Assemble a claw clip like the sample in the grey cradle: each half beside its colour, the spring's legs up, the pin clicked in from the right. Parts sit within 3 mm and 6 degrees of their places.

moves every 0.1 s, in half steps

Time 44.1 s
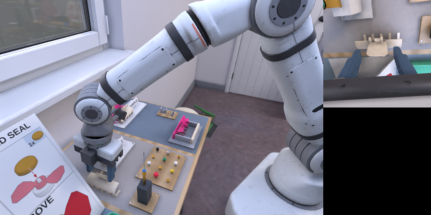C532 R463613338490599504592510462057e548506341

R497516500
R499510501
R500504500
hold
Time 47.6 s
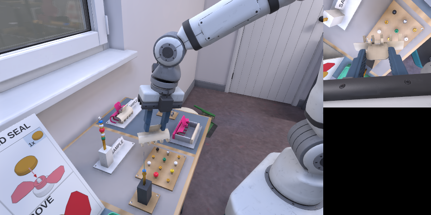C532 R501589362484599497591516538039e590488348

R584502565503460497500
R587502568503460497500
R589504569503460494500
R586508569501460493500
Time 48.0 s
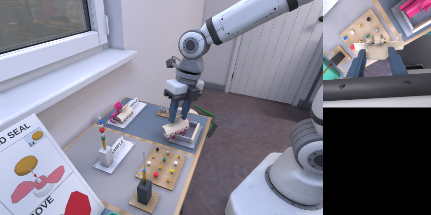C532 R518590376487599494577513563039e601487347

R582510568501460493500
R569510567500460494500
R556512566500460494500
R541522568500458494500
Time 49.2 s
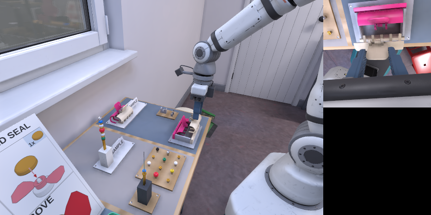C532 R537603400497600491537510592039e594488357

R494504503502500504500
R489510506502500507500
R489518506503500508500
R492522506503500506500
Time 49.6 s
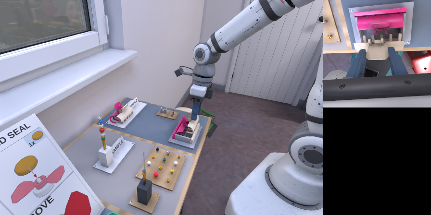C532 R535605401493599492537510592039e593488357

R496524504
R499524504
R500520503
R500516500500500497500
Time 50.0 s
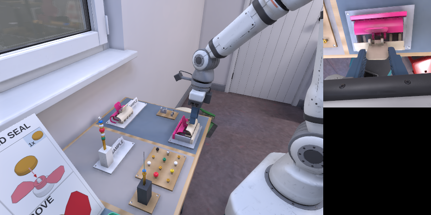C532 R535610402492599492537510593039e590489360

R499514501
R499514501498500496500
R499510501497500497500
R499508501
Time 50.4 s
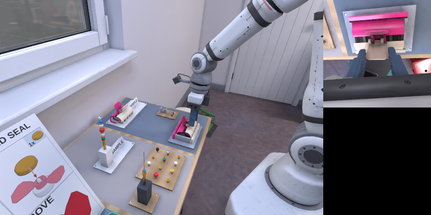C532 R535613402494599491537510592039e588490362

R499506501499500499500
hold
hold
hold
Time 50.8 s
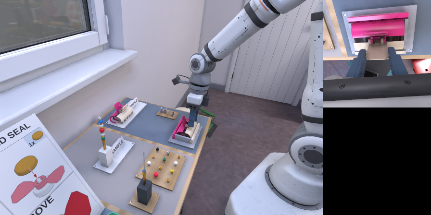C532 R534613402495599490537511592039e587490363

R500500500501500501515
hold
R500500500500500500500
hold
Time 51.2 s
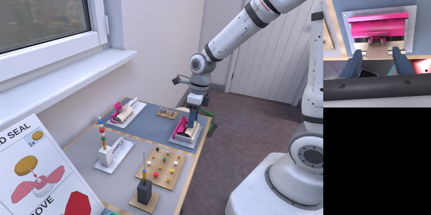C532 R534613402495599491537511592054e587490363

R500484503
R502456504
R496430516503500503500
R486416533505500507500
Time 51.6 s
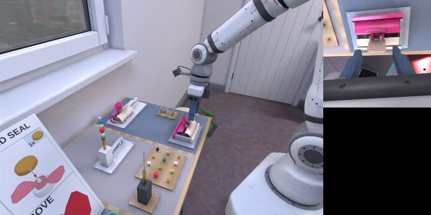C532 R534603404494599492537510592054e591489360

R468434555509500511476
R452470575513502518500
R439508586516502521500
R437532589516502521500
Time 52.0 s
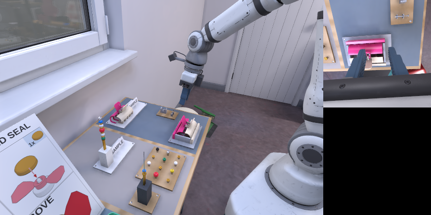C532 R524599419482598501537506593035e590489362

R437548586516500518500
R439554583515502516500
R446552573513502515500
R456544560512502514500
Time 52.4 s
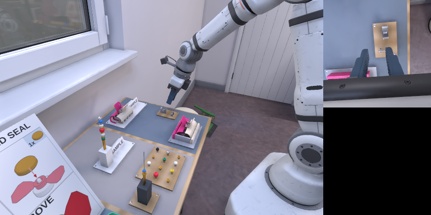C532 R512609435471595510537501593030e580495374

R469530539507500510500
R485516519
hold
R501500499501500501500
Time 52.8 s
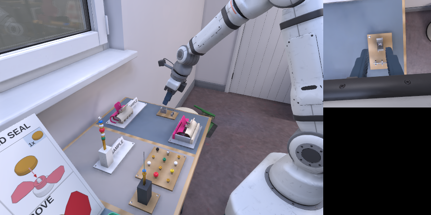C532 R510612439469594512537500593030e577498379

hold
hold
R499510501501500501484
R497522503
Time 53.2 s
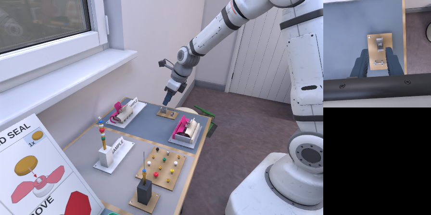C532 R510613439468594513537500593030e577498379

R496526504501500501500
R494522503
R493520502
R492522503
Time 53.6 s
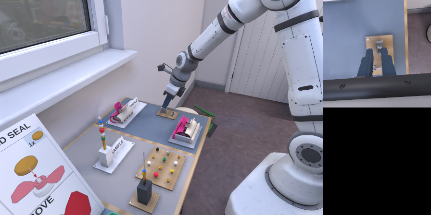C532 R508618440467594513537499593014e574500381

R494518503
R496512502
R497506500
R497504500
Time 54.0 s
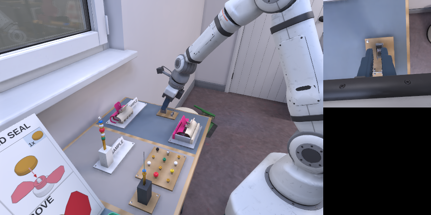C532 R507620440467594513537499593014e572501383

hold
R500500500
R500500500500500500486
hold
hold
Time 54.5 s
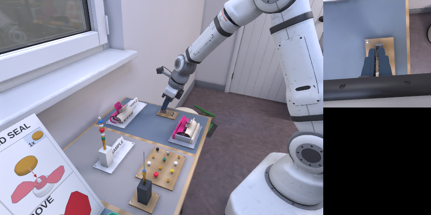C532 R507620440467594513537499593001e572501383

hold
hold
hold
R500480500
R500460500
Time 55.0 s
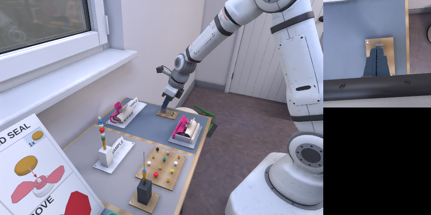C532 R507618440467594513537499593000e572501382

R500448500
R500454500
R500472500
R500488500
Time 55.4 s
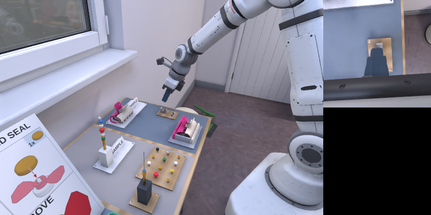C532 R507610440467594513537499593000e576498379

hold
hold
R506504497502500510520
R511508497505500518500
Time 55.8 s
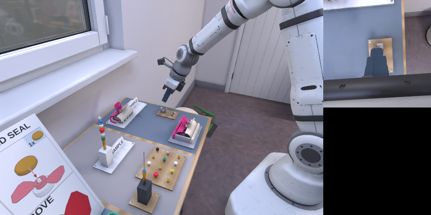C532 R508611440464592514537500593000e576498379

R514508497506500520500
R514506497508500518500
R513506495506500517500
R514506497505500515500
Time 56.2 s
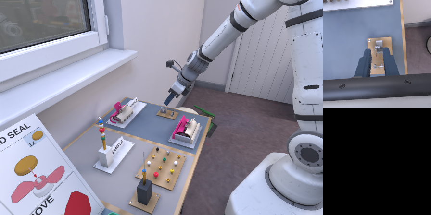C532 R511612439452586518537501593020e580496378

R510506498505500513500
R510506498505500513500
R511504497505500513500
R511504497505500513500
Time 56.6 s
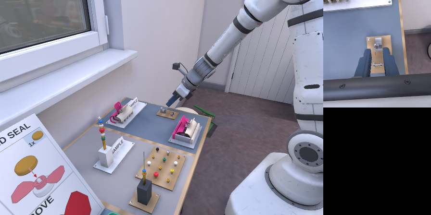C532 R513613439445581521537501593020e582496378

R508504497505500513500
R508506497505500513500
R510508495506500514500
R513508495508500515500
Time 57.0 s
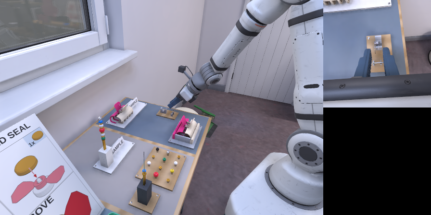C532 R515615438438574524537501593020e583496379

R514508494509502519500
R515508495512502522500
R514508497512502522500
R513508498511502521500
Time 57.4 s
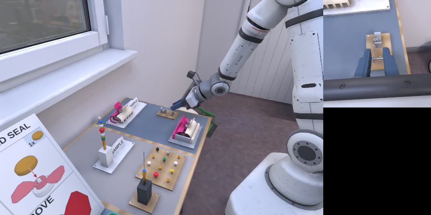C532 R518617437428562530538499593020e583497383

R510504498
hold
hold
hold
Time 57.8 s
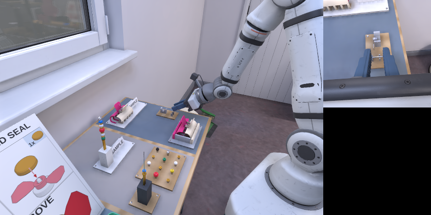C532 R519617437426559532538499592020e583498385

R485512508501500501494
R469522515
R467526515501498501500
R478516509
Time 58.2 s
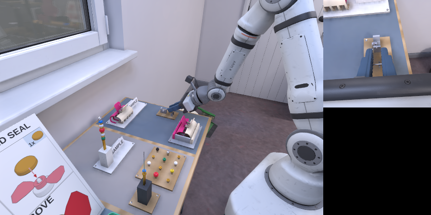C532 R513621439425558532538498593014e579501389

R486510506
R490508505
R493506502
hold
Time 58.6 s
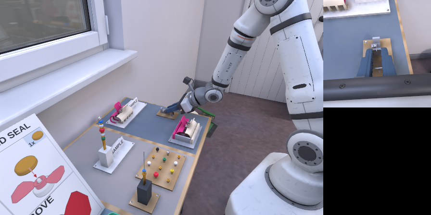C532 R511622440425558532538498593014e577503391

hold
R500500500500500500486
hold
hold
hold
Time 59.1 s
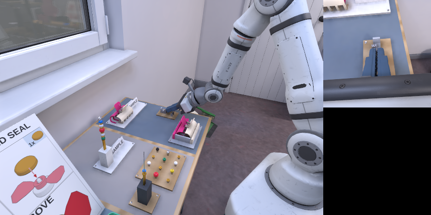C532 R511623440425558532538498593001e576503391

hold
hold
R500478500
R500458500
